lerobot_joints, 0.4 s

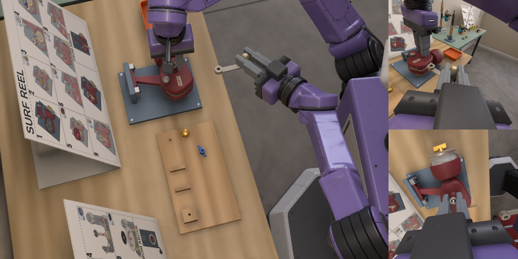R joints 144 40 54 82 85 123 -104, 512 -257 106, 0 0 -100, -100 -8 0, 16. L joints 151 3 78 118 -124 -50 132, 351 -232 146, 63 -75 -17, -77 -64 0, 16. Torso joints 464. Base. Camera 491 477 1321, -1 -42 -91, -100 8 -3
{"right_j1.pos": 144.5, "right_j2.pos": 39.6, "right_j3.pos": 53.8, "right_j4.pos": 82.4, "right_j5.pos": 85.5, "right_j6.pos": 122.9, "right_j7.pos": -104.4, "right_grip.pos": 17, "left_j1.pos": 151.3, "left_j2.pos": 3.5, "left_j3.pos": 77.8, "left_j4.pos": 117.8, "left_j5.pos": -124.1, "left_j6.pos": -50.4, "left_j7.pos": 132.2, "left_grip.pos": 18, "t1.pos": 464.5, "forward.pos": 0.0, "left.pos": 0.0, "turn_left.pos": 0.0}

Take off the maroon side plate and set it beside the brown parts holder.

{"right_j1.pos": 147.7, "right_j2.pos": 34.3, "right_j3.pos": 52.2, "right_j4.pos": 74.4, "right_j5.pos": 85.4, "right_j6.pos": 130.1, "right_j7.pos": -112.2, "right_grip.pos": 0, "left_j1.pos": 151.3, "left_j2.pos": 3.5, "left_j3.pos": 77.8, "left_j4.pos": 117.9, "left_j5.pos": -124.1, "left_j6.pos": -50.4, "left_j7.pos": 132.2, "left_grip.pos": 0, "t1.pos": 464.5, "forward.pos": 0.1, "left.pos": 0.0, "turn_left.pos": 0.0}
